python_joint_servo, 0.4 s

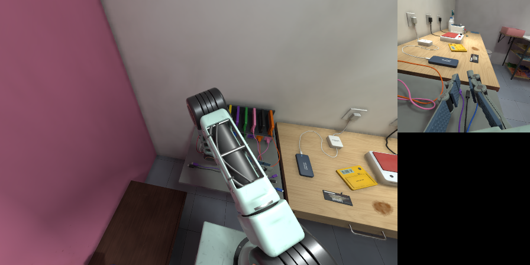R joints -38 72 -11 102 -58 69 146, 438 -71 100, 11 -96 -24, -90 -20 38, 19. Torso joints 413. Base. Camera -5 154 786, 63 16 -76, 24 -97 0
arm.servo_j([-0.664, 1.258, -0.200, 1.786, -1.016, 1.210, 2.541])
arm.gripper.move(0.019)
torso.move(0.413)
base.move(0.000, 0.000, 0.000)

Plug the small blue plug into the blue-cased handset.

arm.servo_j([-0.580, 1.159, -0.237, 1.914, -0.974, 1.020, 2.730])
arm.gripper.move(0.020)
